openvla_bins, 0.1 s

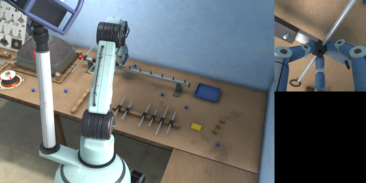R -103 -159 1800, -5 71 70, 93 29 -24, 23, tips 0 -18 146, 19 10 146, -17 9 147. Base. Camera 1915, 0 -74 -68

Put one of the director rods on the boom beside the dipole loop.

128 128 128 128 128 128 14 128 125 129 132 130 130 123 130 130 128 128 128
